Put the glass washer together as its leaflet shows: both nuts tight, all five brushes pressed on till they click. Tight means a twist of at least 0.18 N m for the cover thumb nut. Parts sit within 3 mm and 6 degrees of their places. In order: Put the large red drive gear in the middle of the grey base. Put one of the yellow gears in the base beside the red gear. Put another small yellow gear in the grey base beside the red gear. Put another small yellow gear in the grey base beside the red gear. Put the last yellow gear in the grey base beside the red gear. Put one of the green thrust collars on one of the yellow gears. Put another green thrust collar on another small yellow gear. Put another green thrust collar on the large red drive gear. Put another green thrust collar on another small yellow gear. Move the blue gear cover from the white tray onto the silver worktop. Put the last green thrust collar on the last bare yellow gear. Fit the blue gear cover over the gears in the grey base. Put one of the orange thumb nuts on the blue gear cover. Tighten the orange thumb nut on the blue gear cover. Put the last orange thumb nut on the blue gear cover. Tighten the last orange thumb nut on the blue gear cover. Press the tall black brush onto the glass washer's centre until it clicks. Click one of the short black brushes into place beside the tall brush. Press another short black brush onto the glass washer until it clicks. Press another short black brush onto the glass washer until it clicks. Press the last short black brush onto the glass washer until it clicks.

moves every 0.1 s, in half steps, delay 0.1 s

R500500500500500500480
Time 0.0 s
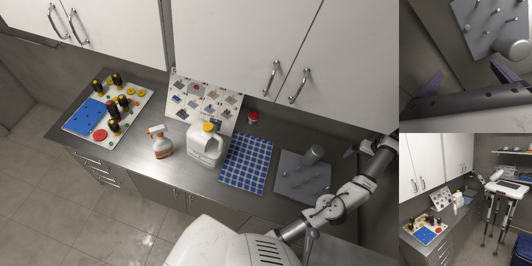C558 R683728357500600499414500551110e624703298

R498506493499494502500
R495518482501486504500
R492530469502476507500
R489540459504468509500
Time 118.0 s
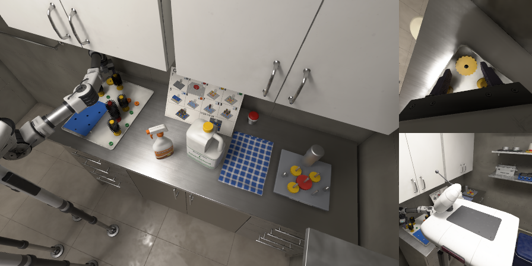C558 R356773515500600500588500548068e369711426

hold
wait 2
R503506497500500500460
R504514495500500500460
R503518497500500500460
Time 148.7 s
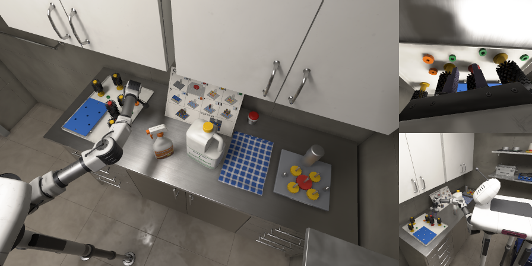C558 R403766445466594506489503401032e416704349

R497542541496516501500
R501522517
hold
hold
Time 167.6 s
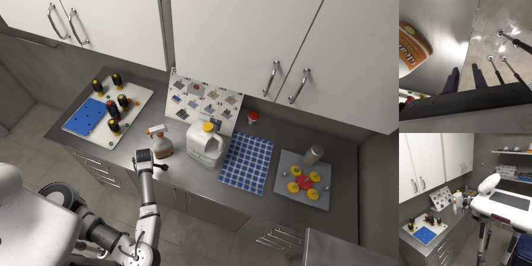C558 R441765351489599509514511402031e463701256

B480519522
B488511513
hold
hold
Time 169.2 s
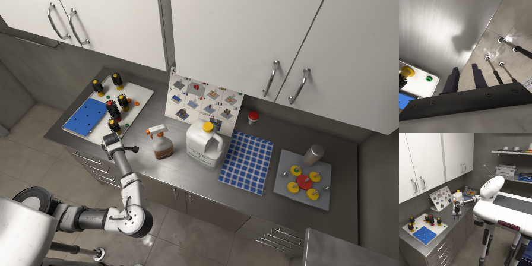C558 R408768368492600505537507407031e456698283

R433512585498478493500
R433512585498478493500e479506633
R433512583498478493500e470510629
R436510580498478493500
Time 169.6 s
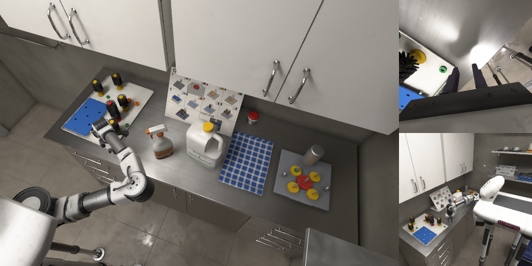C558 R395770385496600501551503414031e454697311

R445510570499480496500
R461514549499486496500
R477518529501492498500
R490514512
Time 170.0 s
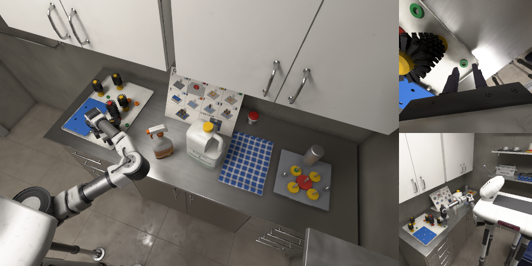C558 R385773397500600499561499421031e446699331

hold
hold
hold
hold
hold
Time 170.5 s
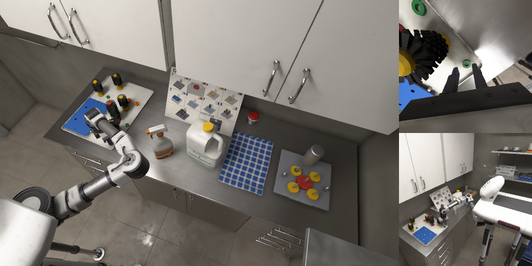C558 R384774398500600500562500422031e446700333

hold
R502514499
R503530497
R503536497
R502530499
R500518500
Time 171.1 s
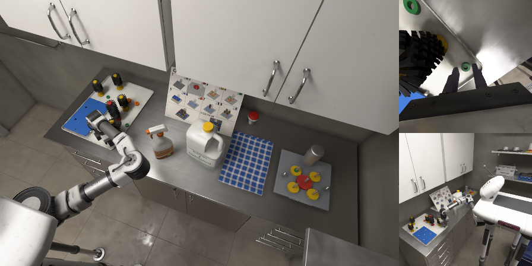C558 R384779398500600500562500422031e446702334

hold
hold
R500500500501500498479
hold
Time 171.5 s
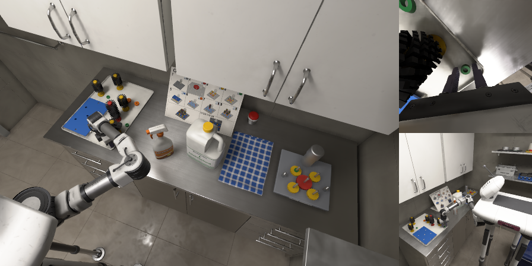C558 R384781398500600500562500422031e446703334

hold
hold
hold
hold
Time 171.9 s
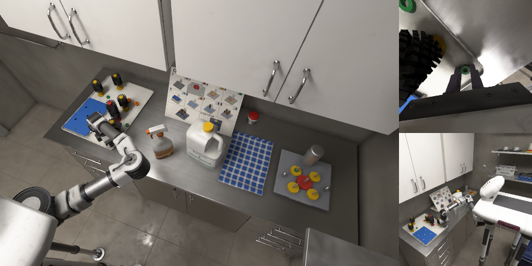C558 R384781398501600500562500422021e446703334

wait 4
R502500501
hold
hold
hold
R507482498498496499500
R514462496496490499500
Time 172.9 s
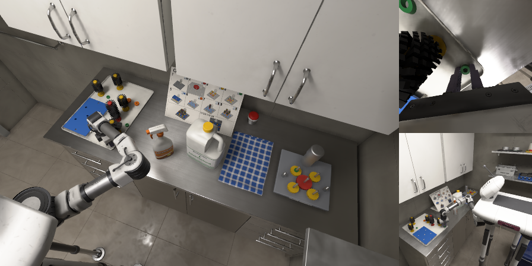C558 R385781398501600500562500422020e446703334

R527448493495482496500
R540446492493476496500
R562444503495476496500
R581442516496480499500
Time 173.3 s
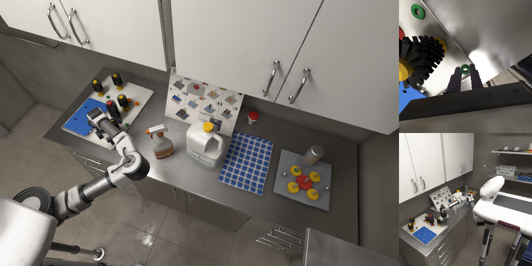C558 R390772397503600497570496429020e447698331

R591444530500486500500
R594446537502492501500
R594450541504494501500
R596452543503496503500
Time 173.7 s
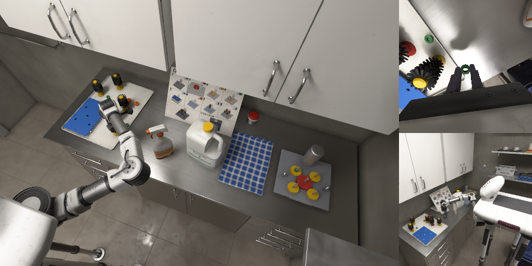C558 R407761402502600496578496437020e449695325

R595454545503498503500
R590458542503498503500
R571466535504498501500
R551476525
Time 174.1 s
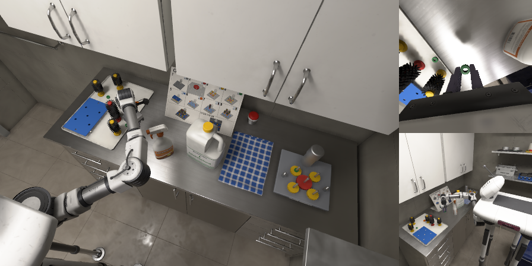C558 R425751411500600498579499439020e449694324

R527488514502500499500
hold
hold
hold
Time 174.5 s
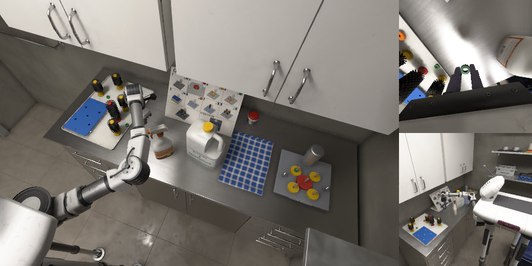C558 R432748414500600500580500439020e448694325

hold
B501499500
B508497500
B520494500
B536490500
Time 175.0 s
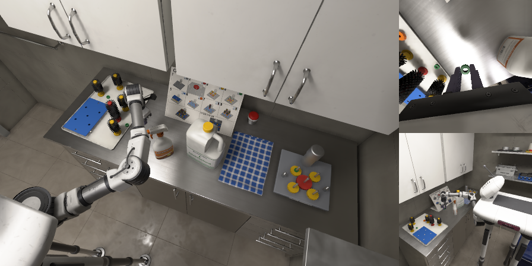C558 R433747415500600500580500439020e449694326

B548485500
B557482500
B561481500
B560482500
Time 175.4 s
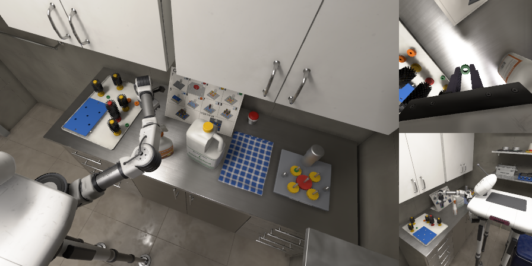C558 R443748430500600500580500439020e459694340

B554484500
B545486500
R499496498 B532490500
B517494500
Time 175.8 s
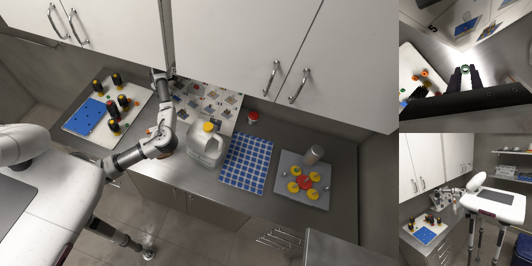C558 R457748449500600500580500439020e473694360

hold
B499497500
B499493500
B500488500
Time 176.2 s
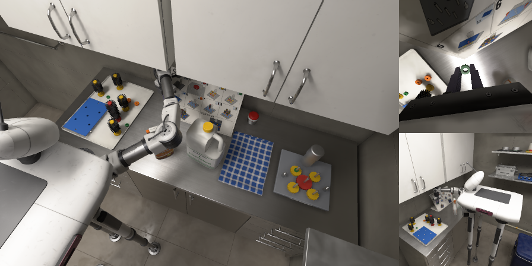C558 R460747453500600500580500439020e476694363

B500484500
B500481500
B500477500
B500474500
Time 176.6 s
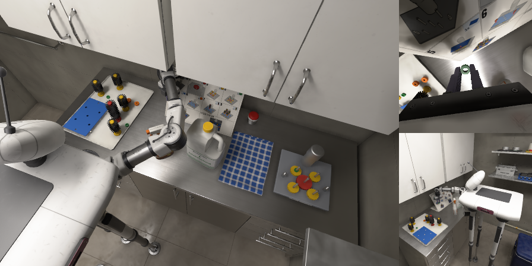C558 R465748451500600500580500439020e481694361

B500470500
B500468500
B500465499
B500462499
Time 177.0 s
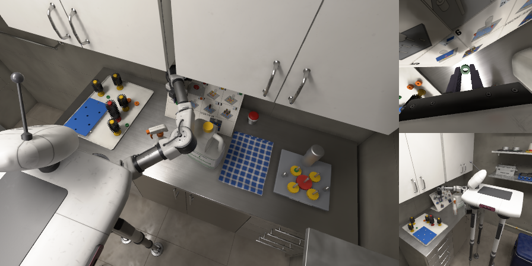C558 R476748447500600500580500439020e492694358

B499459499
B499458500
B499456500
B500455500
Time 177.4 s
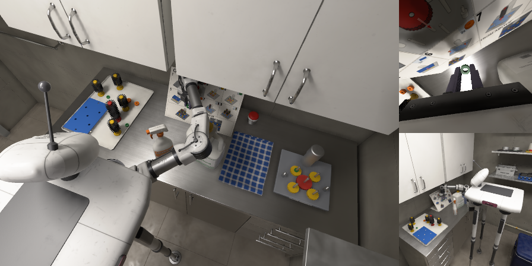C558 R492748441500600500579500439020e508694352

B500453499
B499453499
B499452499
B499452500
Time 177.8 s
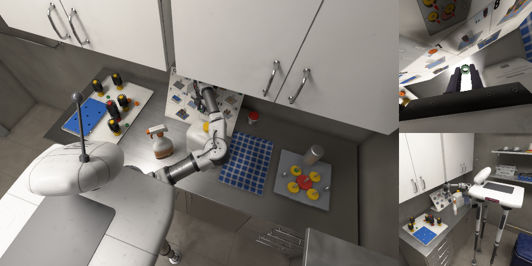C558 R510748435500600500579500439020e526694346

B500452500
B500452500
B499453499
B499454499
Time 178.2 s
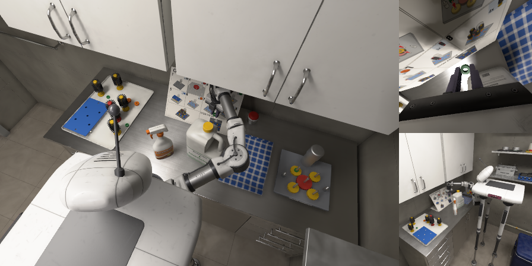C558 R528748429500600500579500439020e544694340

B499456499
B500458500
B500460500
B500462500
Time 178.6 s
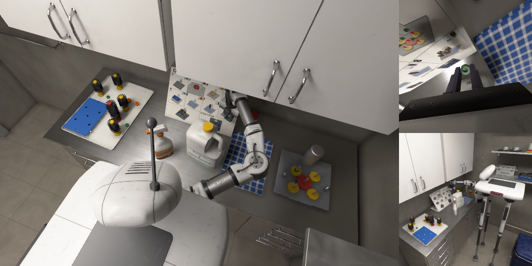C558 R546748423500600500579500439020e561694333

B499465499
B499468499
B499470500
B500473500
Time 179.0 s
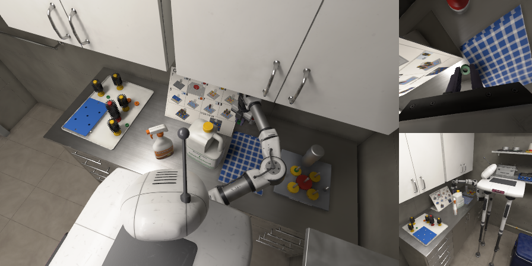C558 R560748418500600500579500439020e575694328

B500477500
B500481500
B500485500
B500488500
